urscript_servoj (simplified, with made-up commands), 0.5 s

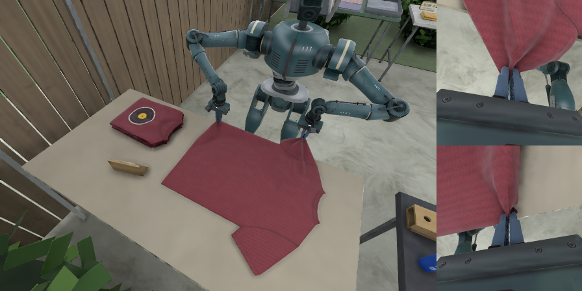R joints 94 59 -119 118 -101 66 -118, 372 -254 852, -1 1 -100, -1 -100 -1, 5. L joints 55 62 -85 139 61 -86 76, 266 209 851, -1 0 -100, -1 -100 0, 6. Torso joints 408. Base. Camera 1150 138 1661, -57 -29 -77, -47 88 2
right: servoj([1.6343, 1.0259, -2.0806, 2.0635, -1.7559, 1.1547, -2.0644])
right: rq_move(244)
left: servoj([0.9686, 1.0891, -1.4797, 2.4218, 1.0672, -1.4932, 1.3281])
left: rq_move(242)
set_torso([0.408])
set_base([0.000, 0.000, 0.0000])

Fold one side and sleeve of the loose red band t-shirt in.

right: rq_move(240)
left: rq_move(238)
set_base([-0.034, 0.000, 0.0000])
